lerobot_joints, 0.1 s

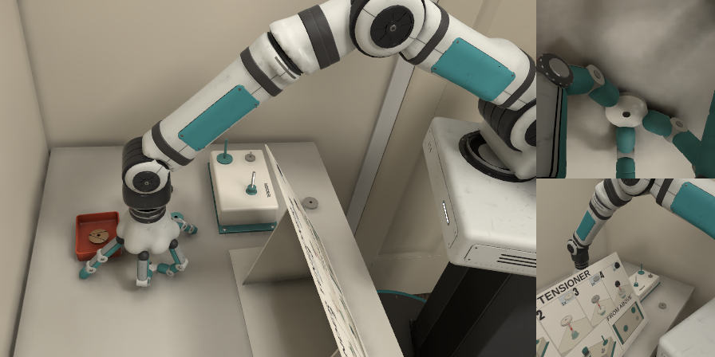R joints -17 57 79 0 45 -114, 664 183 778, 0 0 -100, -65 76 0, 29, tips 0 -22 131, 109 -35 132, 13 19 131, -13 18 131, -109 -35 133. Torso joints 660. Base. Camera 485 765 1550, -1 -75 -66, -99 -9 12
{"j1.pos": -16.9, "j2.pos": 56.5, "j3.pos": 78.6, "j4.pos": -0.2, "j5.pos": 44.6, "j6.pos": -113.6, "grip.pos": 19, "thumb_x.pos": 0.0, "thumb_y.pos": -22.4, "thumb_z.pos": 130.9, "index_x.pos": 109.3, "index_y.pos": -35.2, "index_z.pos": 132.3, "middle_x.pos": 13.5, "middle_y.pos": 19.1, "middle_z.pos": 130.7, "ring_x.pos": -13.1, "ring_y.pos": 18.0, "ring_z.pos": 130.7, "little_x.pos": -108.8, "little_y.pos": -35.4, "little_z.pos": 132.6, "t1.pos": 659.9, "forward.pos": 0.0, "left.pos": 0.0, "turn_left.pos": 0.0}

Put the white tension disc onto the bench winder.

{"j1.pos": -16.8, "j2.pos": 56.8, "j3.pos": 78.5, "j4.pos": 0.1, "j5.pos": 44.7, "j6.pos": -113.9, "grip.pos": 9, "thumb_x.pos": 0.0, "thumb_y.pos": -9.7, "thumb_z.pos": 122.1, "index_x.pos": 103.6, "index_y.pos": -33.3, "index_z.pos": 137.1, "middle_x.pos": 5.9, "middle_y.pos": 8.2, "middle_z.pos": 123.5, "ring_x.pos": -6.3, "ring_y.pos": 8.4, "ring_z.pos": 123.2, "little_x.pos": -103.0, "little_y.pos": -33.5, "little_z.pos": 137.5, "t1.pos": 659.7, "forward.pos": 0.0, "left.pos": 0.0, "turn_left.pos": 0.0}
